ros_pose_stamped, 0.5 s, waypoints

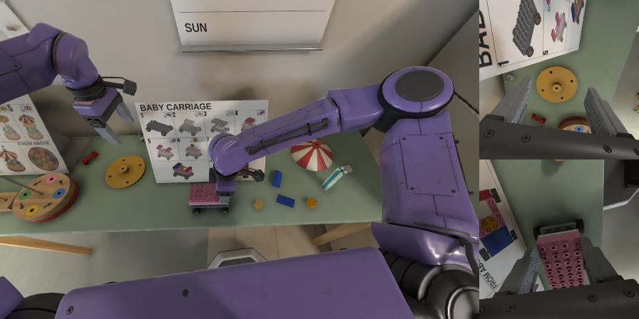R 354 14 94, 1 12 -99, -100 9 0, 61. L 513 290 246, 1 2 -100, -98 19 -1, 76. Base. Camera 120 -8 618, 55 -7 -83, -12 -99 0
right_pose: {position: {x: 0.3537, y: 0.0136, z: 0.0940}, orientation: {x: -0.674, y: 0.736, z: 0.042, w: 0.044}}
right_gripper: {position: 0.0614}
left_pose: {position: {x: 0.5130, y: 0.2900, z: 0.2461}, orientation: {x: -0.638, y: 0.770, z: 0.005, w: 0.012}}
left_gripper: {position: 0.0757}
base: {forward: 0.0000, left: 0.0000, turn_left: 0.000}

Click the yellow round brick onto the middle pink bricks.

right_pose: {position: {x: 0.3578, y: -0.1615, z: 0.0824}, orientation: {x: -0.493, y: 0.868, z: 0.001, w: -0.061}}
right_gripper: {position: 0.0454}
left_pose: {position: {x: 0.5727, y: 0.4656, z: 0.1568}, orientation: {x: -0.550, y: 0.834, z: 0.019, w: 0.038}}
base: {forward: 0.0001, left: 0.0000, turn_left: 0.001}
